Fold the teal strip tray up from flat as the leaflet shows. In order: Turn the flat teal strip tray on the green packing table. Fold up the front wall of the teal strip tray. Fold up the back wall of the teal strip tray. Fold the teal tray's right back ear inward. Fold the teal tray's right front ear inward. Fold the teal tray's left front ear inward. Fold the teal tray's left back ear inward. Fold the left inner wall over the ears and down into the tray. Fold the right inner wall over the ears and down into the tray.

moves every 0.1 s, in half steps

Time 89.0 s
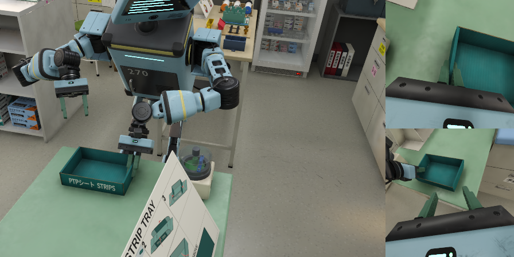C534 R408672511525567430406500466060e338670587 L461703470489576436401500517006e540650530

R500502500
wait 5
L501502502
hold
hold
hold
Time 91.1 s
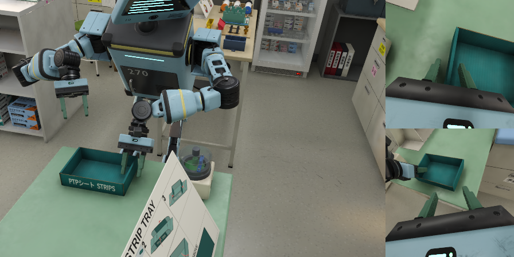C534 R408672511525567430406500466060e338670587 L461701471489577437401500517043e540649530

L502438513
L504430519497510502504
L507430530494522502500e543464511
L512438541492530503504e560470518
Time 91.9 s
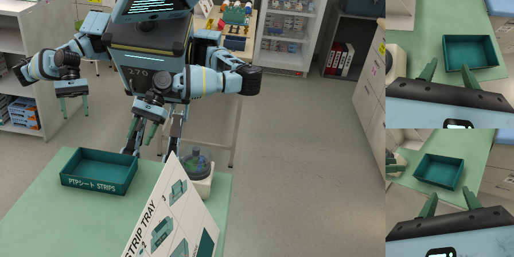C534 R408672511525567430406500466060e338670587 L466676487465569437412500548058e561639537

L512474541495522504500
L506486525497514502500
hold
L498500501500502500503
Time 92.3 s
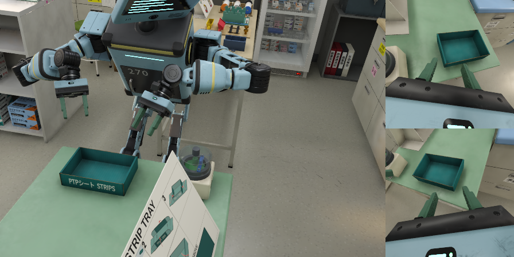C534 R408672511525567430406500466060e338670587 L468672493458567439418500557058e567639540

L499500498
hold
hold
hold
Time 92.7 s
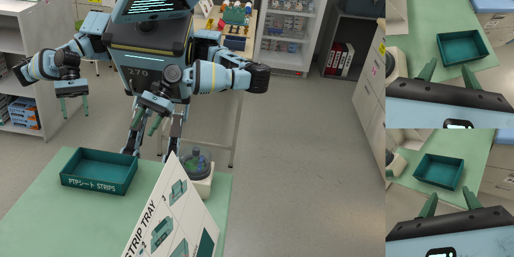C534 R408672511525567430406500466060e338670587 L467672493457567439418500558061e567639540

hold
hold
hold
hold
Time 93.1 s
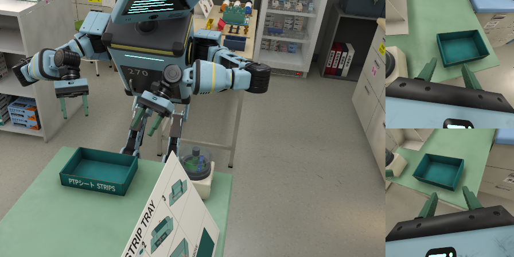C534 R408672511525567430406500466060e338670587 L467672493457567439418500557061e567639540

done
